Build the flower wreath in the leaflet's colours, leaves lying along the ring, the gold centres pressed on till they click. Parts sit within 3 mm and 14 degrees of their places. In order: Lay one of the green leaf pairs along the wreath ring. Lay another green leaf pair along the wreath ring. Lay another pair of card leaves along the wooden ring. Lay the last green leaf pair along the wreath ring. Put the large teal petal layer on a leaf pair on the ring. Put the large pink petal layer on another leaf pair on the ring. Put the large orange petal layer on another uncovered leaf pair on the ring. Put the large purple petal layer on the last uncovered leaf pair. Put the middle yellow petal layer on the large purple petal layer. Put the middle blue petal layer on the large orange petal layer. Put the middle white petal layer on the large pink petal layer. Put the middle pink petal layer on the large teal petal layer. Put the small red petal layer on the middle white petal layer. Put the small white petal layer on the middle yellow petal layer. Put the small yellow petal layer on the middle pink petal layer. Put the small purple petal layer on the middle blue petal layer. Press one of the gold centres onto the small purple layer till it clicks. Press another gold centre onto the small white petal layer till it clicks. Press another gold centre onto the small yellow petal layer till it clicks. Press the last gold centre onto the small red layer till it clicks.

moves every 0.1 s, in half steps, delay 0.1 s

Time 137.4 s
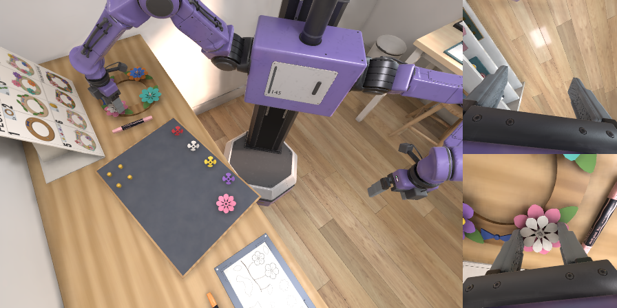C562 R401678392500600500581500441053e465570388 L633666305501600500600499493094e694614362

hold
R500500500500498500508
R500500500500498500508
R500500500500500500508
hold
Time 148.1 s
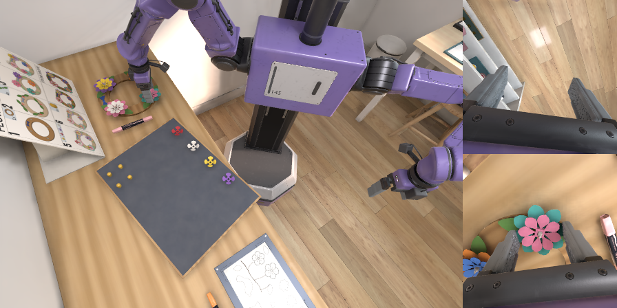C562 R430679411500600500517500401068e481562384 L633666305501600500600499493094e694614362

R503452489500492500500
R513438459500482500500
R524440425500474500500
R534456398501468499500e592496468
R540474384501466499500e586502468
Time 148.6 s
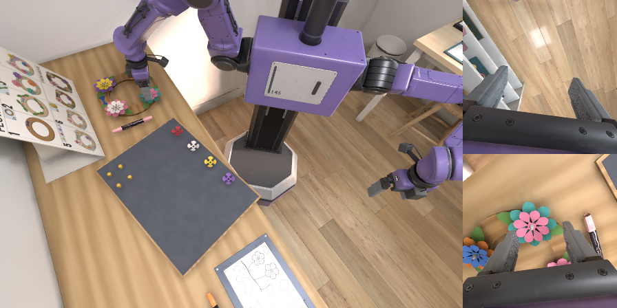C562 R432670405499600500525500403068e491560382 L633665305501600500600499493094e694614362

R545490378500466500500e576506472
R548498378499464499497e571506480
R551500378499464499500e566508485
R555500380499464499497
R561500380499466499500
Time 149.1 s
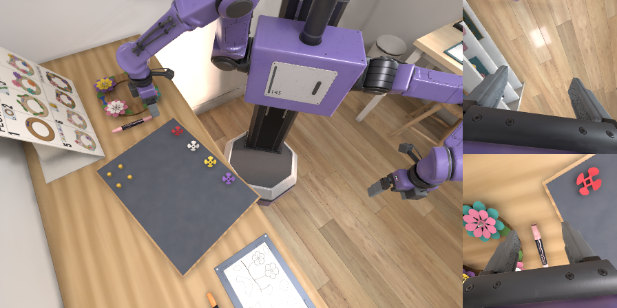C562 R441667381499600501548501412065e508561376 L633666305501600500600499493094e694614362

R567500383499466499497e551502506
R571500387499466499500e541496518
R575500391499464499497e527488530
R578500397496466499500e516486535
R578500408496468499497e501482538
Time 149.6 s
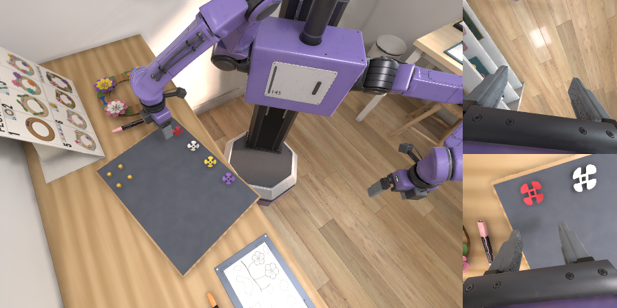C562 R455667357499600501568501427056e519562377 L633666305501600500600499493094e694614362

R568500427497474497500e493482535
R557500446499480499497e493488524
R535500468499486499500
R517498483499492499497
R506500494499498499500
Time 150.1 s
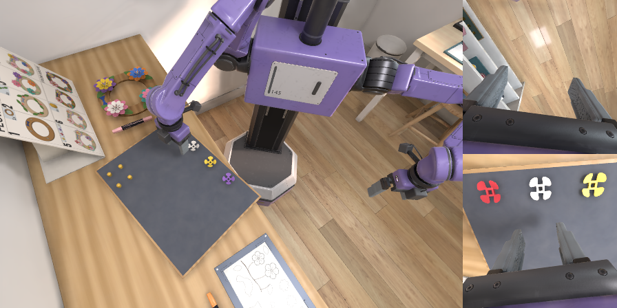C562 R468667343499600501580501440050e520560383 L633665305501600500600499493094e694614362

R501500499499500499497
hold
hold
B497500495
B489500481
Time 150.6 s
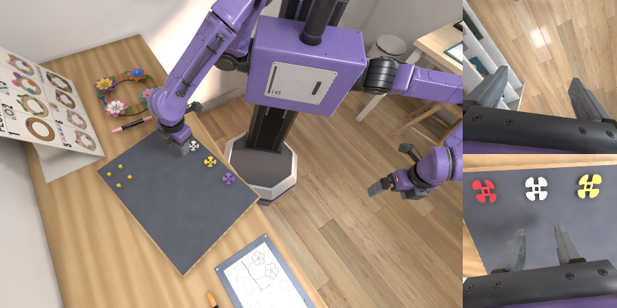C562 R468667342500600500581500441044e519559383 L633666305501600500600499493094e694614362

B478501463
R499498507 L497496506 B472501452
R497498508 B474501456
B483501472
hold
